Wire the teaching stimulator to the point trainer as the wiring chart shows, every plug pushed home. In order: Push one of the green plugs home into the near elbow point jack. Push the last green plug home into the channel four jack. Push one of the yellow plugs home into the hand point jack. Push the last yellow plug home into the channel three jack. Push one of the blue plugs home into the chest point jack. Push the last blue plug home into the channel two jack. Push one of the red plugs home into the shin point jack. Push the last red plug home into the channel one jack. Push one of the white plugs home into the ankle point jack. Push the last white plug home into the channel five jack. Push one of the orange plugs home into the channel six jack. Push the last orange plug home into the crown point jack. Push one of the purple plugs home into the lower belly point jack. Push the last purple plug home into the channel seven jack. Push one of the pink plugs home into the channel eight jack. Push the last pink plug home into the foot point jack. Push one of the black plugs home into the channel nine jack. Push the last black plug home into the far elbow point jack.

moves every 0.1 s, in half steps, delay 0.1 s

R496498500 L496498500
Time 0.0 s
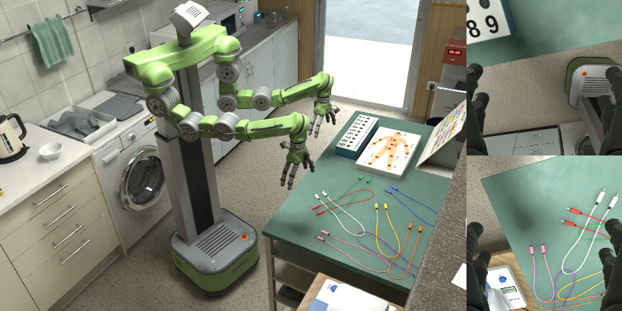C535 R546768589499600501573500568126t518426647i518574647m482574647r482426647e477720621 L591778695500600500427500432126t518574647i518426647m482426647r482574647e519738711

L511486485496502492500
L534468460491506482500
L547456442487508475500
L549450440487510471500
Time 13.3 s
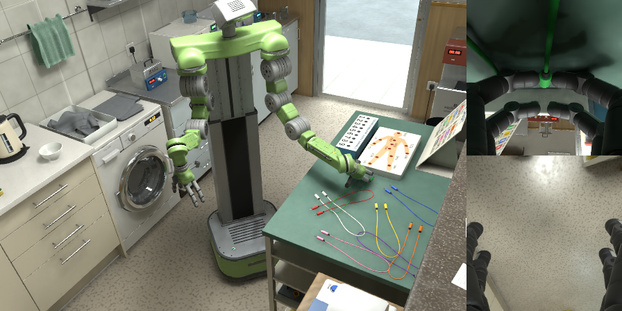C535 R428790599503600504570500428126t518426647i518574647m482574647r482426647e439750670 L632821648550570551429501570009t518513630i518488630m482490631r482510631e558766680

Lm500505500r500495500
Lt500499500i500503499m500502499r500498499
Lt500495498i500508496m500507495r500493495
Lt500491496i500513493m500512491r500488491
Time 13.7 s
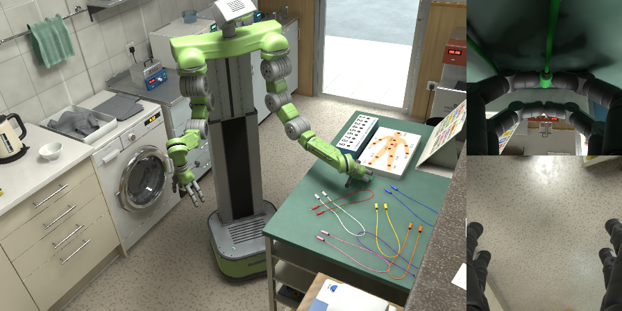C535 R428790599503600504570500428126t518426647i518574647m482574647r482426647e439750670 L632821648550570551429501570008t518513630i518489630m482494630r482506630e558766680

L500502502t500490495i500515492m500513491r500487491
L500496502t500490495i500515492m500513492r500487492
L500486502
L500476502t500492495i500513492m500511493r500489493
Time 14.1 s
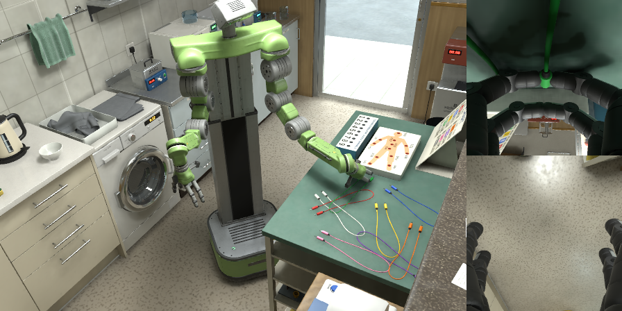C535 R428790599503600504570500428126t518426647i518574647m482574647r482426647e439750670 L632819648550570551429500570006t518512630i518490631m482494629r482506629e558766680

L498468502t500495497i500509495m500507496r500493496
L498458502t500496498i500508496m500505497r500495497
L498454502
L498470502
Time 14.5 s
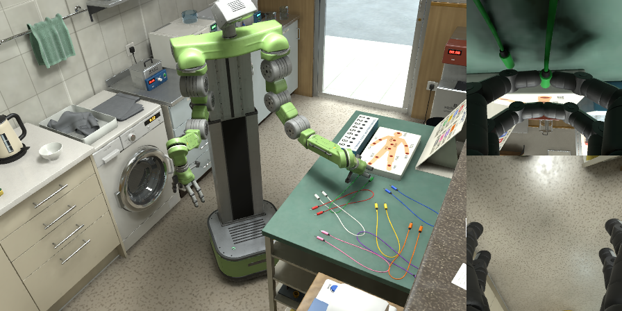C535 R428790599503600504570500428126t518426647i518574647m482574647r482426647e439750670 L632812648551570551429501570006t518512630i518490631m482494629r482506629e558765681

hold
hold
hold
L500498502
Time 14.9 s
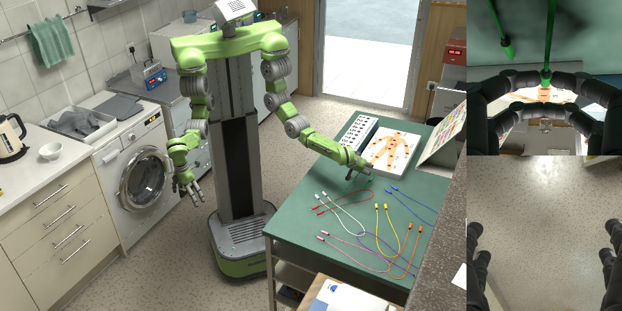C535 R428790599503600504570500428126t518426647i518574647m482574647r482426647e439750670 L632810648550570551429500570006t518512630i518490631m482494629r482506629e558765681

hold
L502498502
L504500502
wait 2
L498474502
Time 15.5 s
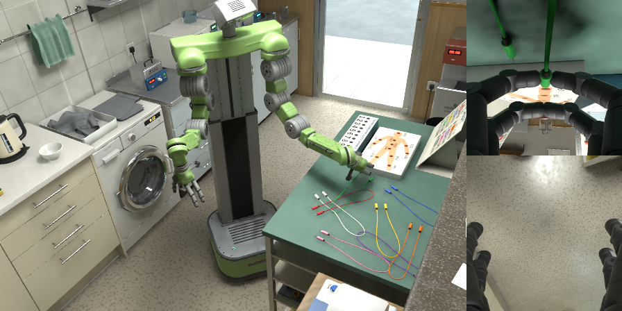C535 R428790599503600504570500428126t518426647i518574647m482574647r482426647e439750670 L633811648550570551429500570006t518512630i518490631m482494629r482506629e558764681

L496446500500500498500
L492424494502504494500m500506497r500494497
L491408490504508492500t500494497i500510495m500508496r500492496
L487400485506510490500t500493496i500511493m500509494r500491494
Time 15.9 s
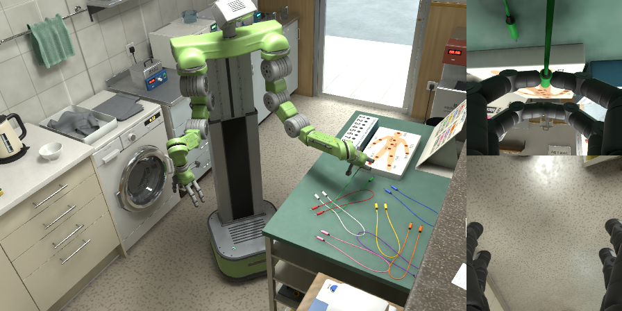C535 R428790599503600504570500428126t518426647i518574647m482574647r482426647e439750670 L632798647554568550431502572006t518512630i518490631m482494629r482506629e556762681

L483396481507510486500t500492495i500513492m500511493r500489493
L481396477509510484500t500491495i500514491m500512492r500488492
L479396475509512486500t500490494i500516490m500513491r500487491
L477398473507512488500
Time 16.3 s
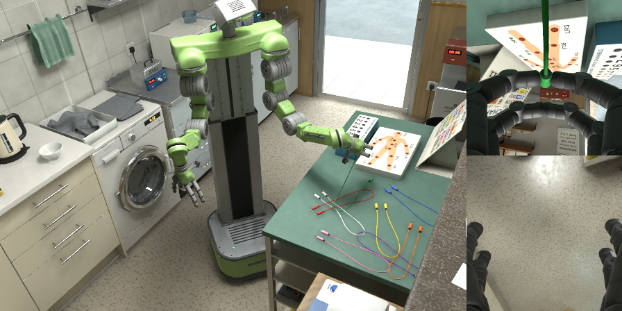C535 R428790599503600504570500428126t518426647i518574647m482574647r482426647e439750670 L628775642564560548437505578006t518512630i518490631m482494629r482506629e554758678

L475400473507510488500
L475398473507508486500
L475400471507508486500
L474400467507510486500t500492495i500514492m500511493r500489493
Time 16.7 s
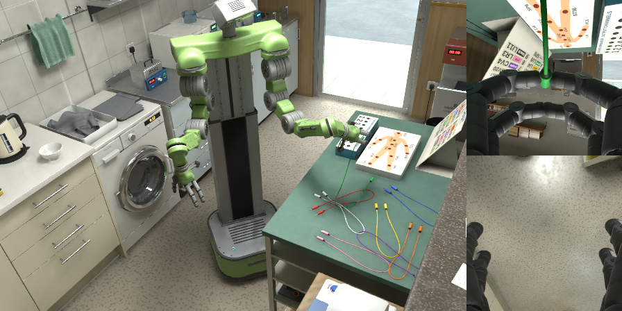C535 R428790599503600504570500428126t518426647i518574647m482574647r482426647e439750670 L623749635574550545445507583006t518512630i518490631m482494629r482506629e552752672

L472402467509510488500t500493496i500512493m500510494r500490494
L472402467507510488500t500494497i500511494m500508495r500492495
L472402467507510486500t500496498i500508496m500505497r500495497
L470402466507510486500
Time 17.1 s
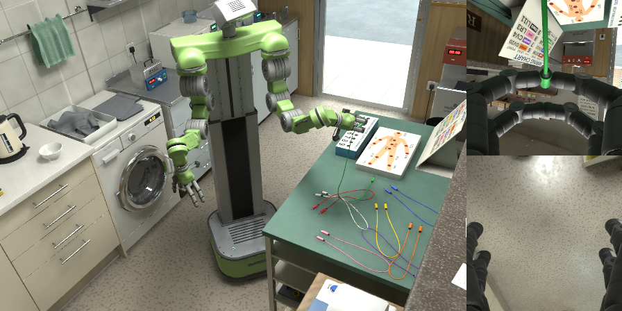C535 R428790599503600504570500428126t518426647i518574647m482574647r482426647e439750670 L617730628581542542452507587006t518512630i518490631m482494629r482506629e549744664

L468402466507508488500t500495497i500509495m500507496r500493496
L468404464507508486500t500493496i500511493m500508495r500492495
L470406464507510486500i500512493m500510494r500490494
L470406462507512486500t501492495i500514491m500511493r500489493
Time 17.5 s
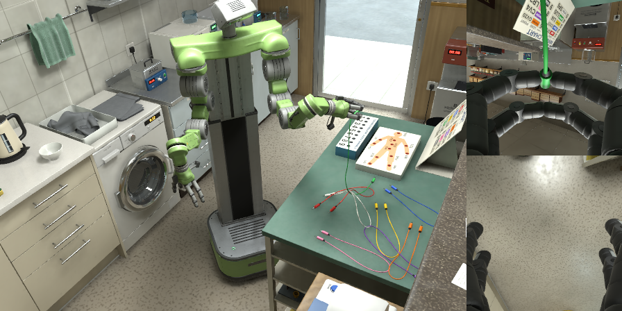C535 R428790599503600504570500428126t518426647i518574647m482574647r482426647e439750670 L610708619587531538458506591006t518512630i518490631m482494629r482506629e546733655

L468404462509510486500t501491494i500515490m500513492r500487492
L468406464509510486500t500490494i500516490m500513491r500487491
L468406462509512484500e478452469
L468406462507512484500e477452471
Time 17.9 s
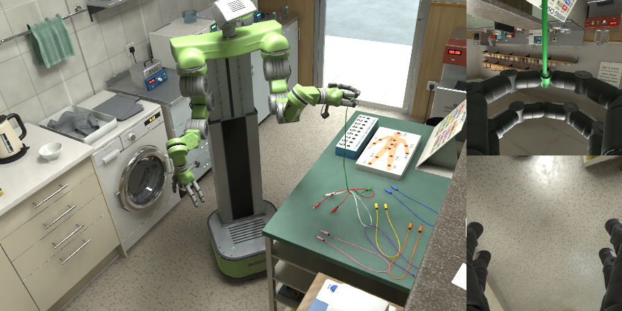C535 R428790599503600504570500428126t518426647i518574647m482574647r482426647e439750670 L603687610592520533466504594006t519512630i518490631m482494629r482506629e541722648

L466406462507512484500
L466408462509512482500
L468408462511512481500
L472414465509510484500
